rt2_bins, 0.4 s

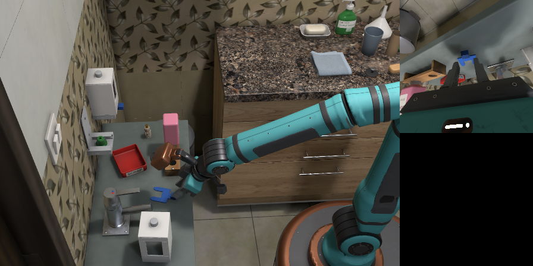R 642 97 49, 56 1 -83, -2 100 0, 33. Camera 365 931 1202, 17 -68 -72, -97 -24 0

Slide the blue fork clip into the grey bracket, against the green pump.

0 137 128 109 128 128 128 178
